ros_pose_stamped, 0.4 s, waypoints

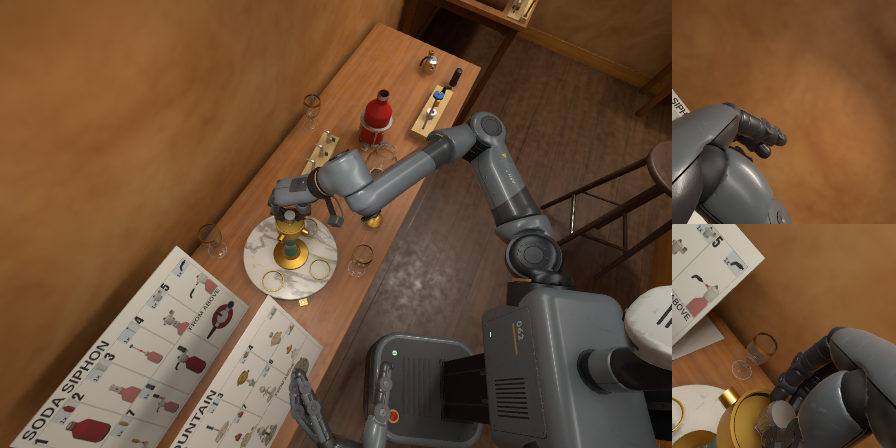R 606 -289 267, 2 0 -100, 100 -5 2, 19, tips 16 28 123, 25 64 125, 6 64 125, -14 43 56. L 477 54 496, 20 -98 7, -98 -20 -2, 96, tips 17 13 122, 29 -106 123, 6 -107 125, -18 -107 121. Base. Camera 537 85 1012, -5 -44 -90, -99 -10 10
right_pose: {position: {x: 0.6058, y: -0.2894, z: 0.2666}, orientation: {x: 0.725, y: 0.689, z: 0.009, w: 0.007}}
right_gripper: {position: 0.0193}
right_thumb: {thumb_x: 0.0162, thumb_y: 0.0282, thumb_z: 0.1234}
right_index: {index_x: 0.0250, index_y: 0.0639, index_z: 0.1248}
right_middle: {middle_x: 0.0056, middle_y: 0.0640, middle_z: 0.1247}
right_ring: {ring_x: -0.0136, ring_y: 0.0429, ring_z: 0.0562}
left_pose: {position: {x: 0.4767, y: 0.0542, z: 0.4957}, orientation: {x: 0.525, y: -0.437, z: 0.569, w: 0.458}}
left_gripper: {position: 0.0960}
left_thumb: {thumb_x: 0.0168, thumb_y: 0.0126, thumb_z: 0.1220}
left_index: {index_x: 0.0291, index_y: -0.1060, index_z: 0.1235}
left_middle: {middle_x: 0.0056, middle_y: -0.1069, middle_z: 0.1246}
left_ring: {ring_x: -0.0180, ring_y: -0.1070, ring_z: 0.1210}
base: {forward: 0.0000, left: 0.0000, turn_left: 0.000}

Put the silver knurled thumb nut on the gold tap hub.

right_pose: {position: {x: 0.6063, y: -0.2894, z: 0.2569}, orientation: {x: 0.725, y: 0.689, z: 0.009, w: 0.007}}
right_gripper: {position: 0.0049}
right_thumb: {thumb_x: 0.0178, thumb_y: 0.0409, thumb_z: 0.1203}
right_index: {index_x: 0.0241, index_y: 0.0574, index_z: 0.1229}
right_middle: {middle_x: 0.0056, middle_y: 0.0588, middle_z: 0.1226}
right_ring: {ring_x: -0.0134, ring_y: 0.0427, ring_z: 0.0562}
left_pose: {position: {x: 0.4763, y: 0.0544, z: 0.4960}, orientation: {x: 0.525, y: -0.437, z: 0.569, w: 0.458}}
base: {forward: -0.0001, left: 0.0000, turn_left: 0.000}
